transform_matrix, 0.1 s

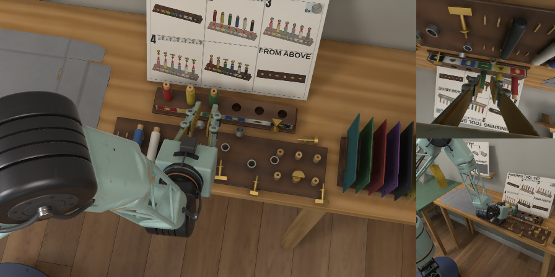R 695 -493 85, 86 8 -51, -12 99 -5, 29. Base. Camera 215 -661 1278, 33 11 -94, 31 -95 0
matrix: -0.501 -0.123 0.856 0.695 -0.106 0.991 0.080 -0.493 -0.859 -0.051 -0.510 0.085; gripper: 0.029
base: 0.000 0.000 0.000

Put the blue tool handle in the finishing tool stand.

matrix: -0.672 -0.106 0.732 0.681 -0.185 0.982 -0.027 -0.470 -0.717 -0.153 -0.680 0.085
